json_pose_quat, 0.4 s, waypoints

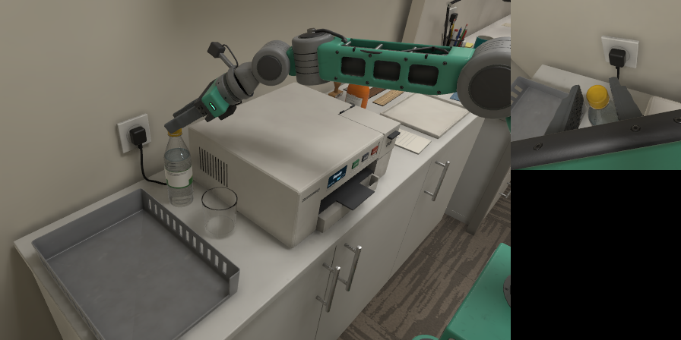R 810 265 229, 67 43 -60, 54 -84 0, 39. Camera 164 698 652, 55 -59 -59, -72 -70 4
{"arm": {"position": [0.810, 0.265, 0.229], "rotation": [0.126, -0.859, -0.250, -0.429], "gripper": 0.039}}

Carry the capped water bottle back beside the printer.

{"arm": {"position": [0.750, 0.234, 0.283], "rotation": [0.107, -0.873, -0.216, -0.424], "gripper": 0.075}}
